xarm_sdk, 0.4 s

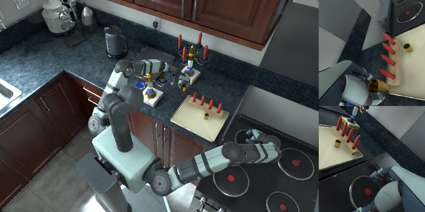R 580 -365 150, -12 23 -97, 90 44 0, 74, tips 12 -4 104, 20 83 105, 5 83 105, -8 34 55. L 629 120 188, 1 1 -100, -82 57 0, 14, tips 13 -20 104, 13 -56 105, 5 -38 53, -8 -36 47. Base. Camera -175 -429 1212, 45 43 -78, 68 -74 -1
right.set_servo_cartesian([580.3, -365.3, 150.2, -179.8, -14.9, 115.8])
right.set_gripper_position(782)
right.move_thumb(12.5, -3.9, 104.4)
right.move_index(20.1, 83.0, 105.3)
right.move_middle(5.2, 82.8, 105.4)
right.move_ring(-8.2, 33.9, 55.3)
left.set_servo_cartesian([629.2, 120.1, 187.5, -179.9, 0.6, -124.7])
left.set_gripper_position(148)
left.move_thumb(12.7, -20.2, 104.4)
left.move_index(12.7, -56.0, 105.4)
left.move_middle(5.4, -37.7, 52.8)
left.move_ring(-8.4, -35.7, 46.9)
base.move(0.0, 0.0, 0.0)

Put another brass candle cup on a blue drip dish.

right.set_servo_cartesian([580.3, -365.2, 150.2, -179.8, -14.9, 115.8])
right.set_gripper_position(784)
right.move_thumb(12.4, -4.6, 104.6)
right.move_index(20.1, 82.4, 105.3)
right.move_middle(5.2, 83.0, 105.4)
right.move_ring(-8.2, 34.0, 54.9)
left.set_servo_cartesian([619.7, 203.0, 244.4, -179.9, 0.6, -121.4])
left.set_gripper_position(2)
left.move_thumb(13.6, -32.4, 101.5)
left.move_index(14.0, -44.8, 102.3)
left.move_middle(5.4, -37.8, 52.7)
left.move_ring(-8.4, -35.8, 46.8)
base.move(-0.1, 0.1, 0.0)
